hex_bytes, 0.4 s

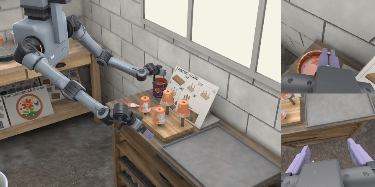R 9 1123 1651, 54 76 35, 55 0 -84, 94. L 157 1261 2602, 47 50 73, 84 1 -55, 6. Base. Camera 2300, 0 48 88, 100 1 0

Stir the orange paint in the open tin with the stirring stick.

8008008008008008000008295F083D800800800FFF800800800
